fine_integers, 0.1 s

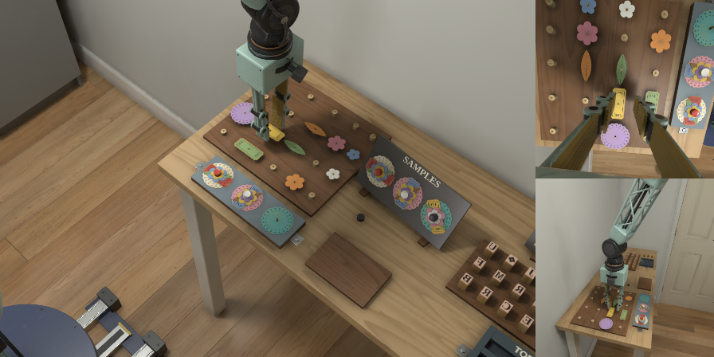R 781 -261 66, -1 -1 -100, -100 5 1, 38. Base. Camera 75 -902 1185, 43 40 -81, 67 -74 -1
78122,-26066,6591,21611,-22641,-56,3813,0,0,0

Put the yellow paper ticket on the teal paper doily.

79246,-24922,6591,22036,-22377,-75,3813,-12,2,0
